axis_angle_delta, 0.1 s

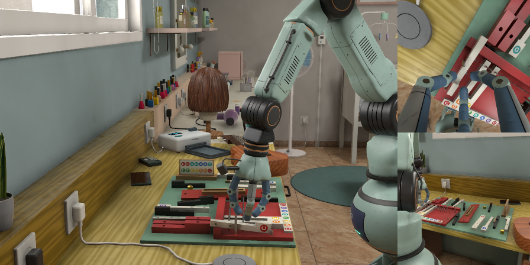R 356 241 72, 12 0 -99, 3 -100 0, 30, tips 0 -23 147, 20 11 147, -20 12 147. Base. Camera 371 1483 521, 8 -98 -20, -100 -8 -1

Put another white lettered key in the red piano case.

position: 0.0 0.0 -0.5; gripper: 3.0; index: 0.0 0.0 0.0; middle: 0.0 0.0 0.0
